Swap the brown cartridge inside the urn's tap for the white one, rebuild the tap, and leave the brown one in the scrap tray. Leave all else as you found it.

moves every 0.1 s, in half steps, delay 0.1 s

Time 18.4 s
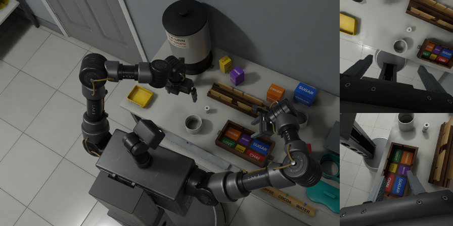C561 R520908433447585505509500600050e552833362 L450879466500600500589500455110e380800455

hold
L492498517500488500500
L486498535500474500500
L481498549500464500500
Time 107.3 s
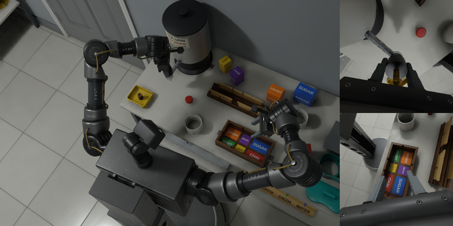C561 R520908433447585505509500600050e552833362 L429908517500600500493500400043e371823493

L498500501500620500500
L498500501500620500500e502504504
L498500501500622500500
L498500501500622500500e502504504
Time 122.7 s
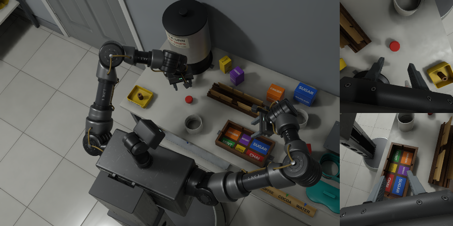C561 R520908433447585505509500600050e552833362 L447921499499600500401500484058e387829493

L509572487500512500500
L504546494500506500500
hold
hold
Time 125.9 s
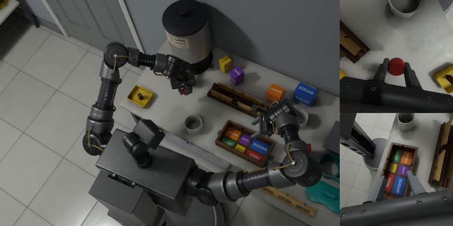C561 R520908433447585505509500600050e553833362 L448923497500600500400500492036e389831494

L474386525
L469390532
L461396540
L454404548
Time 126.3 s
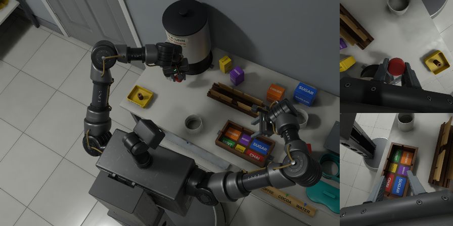C561 R520908433447585505509500600050e552833362 L443903502500600500400500493036e381819486

L450414552
L449440555
L451468552
L464502537e483510517
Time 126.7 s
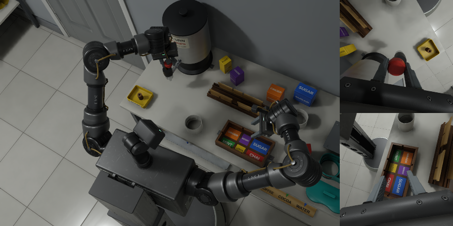C561 R520908433447585505509500600050e552833362 L433886513500600500400500493036e376812480

L481526520e485518525
L493526508
hold
hold
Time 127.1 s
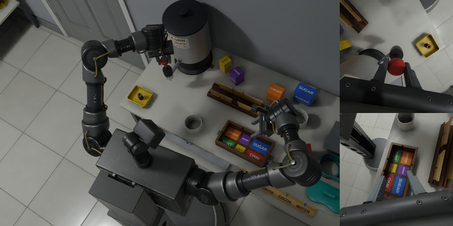C561 R520908433447585505509500600050e552833362 L429889517500600500400500493036e373814483

hold
hold
L500510500
L500518500
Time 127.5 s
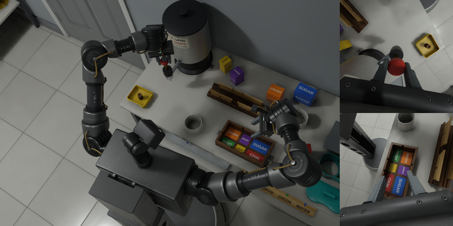C561 R520908433447585505509500600050e552833362 L429889517500600500400500493036e373814483

L498520501
L498518501
L500516500
L500514500
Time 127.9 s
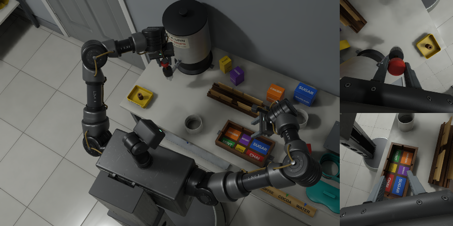C561 R520908433447585505509500600050e552833362 L429893517500600500400500493036e372816486

L500508500
L500504500
hold
hold
L500510500
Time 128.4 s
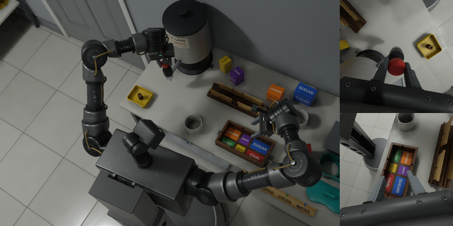C561 R520908433447585505509500600050e552833362 L429894517500600500400500493036e372817487

L500516500
L500524500
L500530500
L501530502
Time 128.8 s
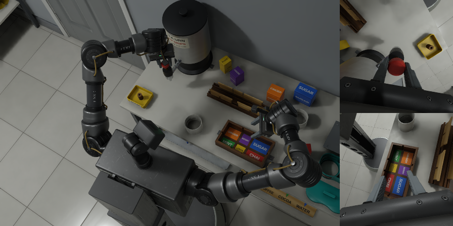C561 R520908432447585505509500600050e552833362 L429894517500600501400500493036e371817487

hold
L501520502
L501512502
L501502502
L500494500
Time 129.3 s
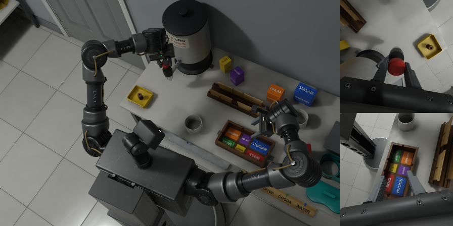C561 R520908433447585505509500600050e552833362 L429894517500600500400500493036e372817487

hold
hold
L500494500
hold
hold
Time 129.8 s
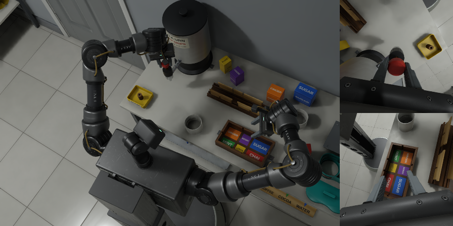C561 R520908433447585505509500600050e552833362 L429894517500600500400500493036e372817487

L500494500500500500515
hold
hold
L497496499
hold
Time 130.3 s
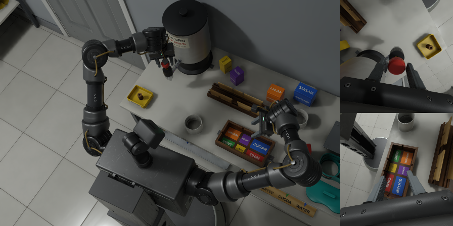C561 R520908433447585505509500600050e552833362 L429894517500600500400500493049e372817486

hold
L500488500
L500464500
L497434495
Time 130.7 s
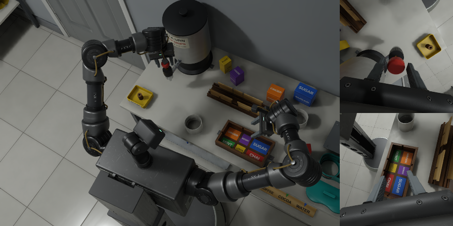C561 R520908433447585505509500600050e552833362 L429893517500600500400500493051e372816486

L492410484
L479406464500500500529
L463418440
L455440433
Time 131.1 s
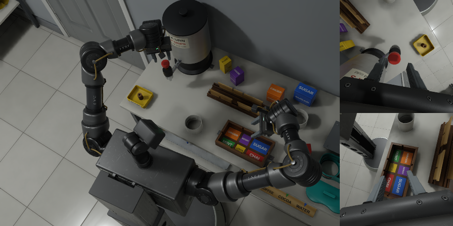C561 R520908433447585505509500600050e552833362 L427877514500600500400500493051e373810477

L459460442e451468461
L475476461
L489490481
hold
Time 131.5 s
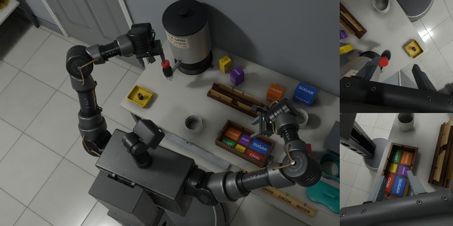C561 R520908433447585505509500600050e552833362 L420868504500600500400500493080e363803469

hold
hold
L500500500
hold
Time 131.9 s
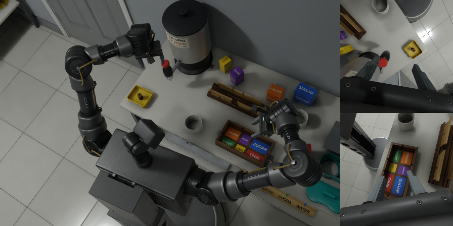C561 R520908433447585505509500600050e553833362 L420868502500600500400500493080e363803469

hold
hold
hold
hold
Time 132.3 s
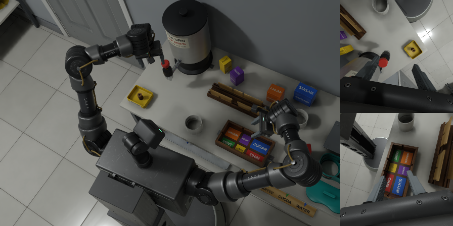C561 R520908433447585505509500600050e553833362 L420868502500600500400500493080e363803469

hold
hold
hold
hold
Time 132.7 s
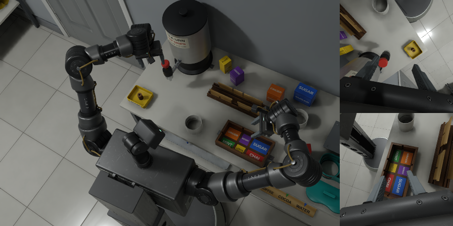C561 R520908433447585505509500600050e552833362 L420868502500600500400500493080e363803469

done
